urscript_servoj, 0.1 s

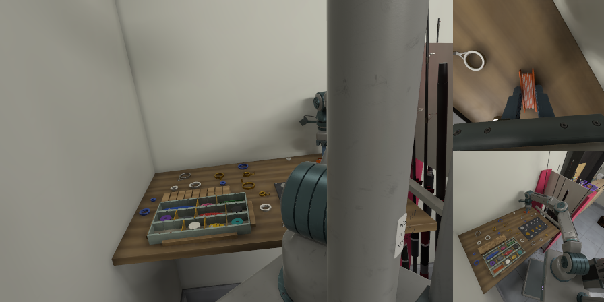R joints -100 -77 -115 57 -65 77 -50, 446 -555 17, -1 0 -100, 37 -93 -1, 21. Torso joints 436. Base. Camera -170 331 485, 77 -53 -35, -60 -79 -12
servoj([-1.7497, -1.3466, -2.0097, 1.0005, -1.1353, 1.3473, -0.8667])
rq_move(205)
set_torso([0.436])
set_base([0.000, 0.000, 0.0000])

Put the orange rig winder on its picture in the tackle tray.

servoj([-1.7484, -1.3239, -1.9981, 0.9970, -1.1237, 1.3712, -0.8708])
rq_move(211)
set_base([0.000, 0.000, -0.0001])
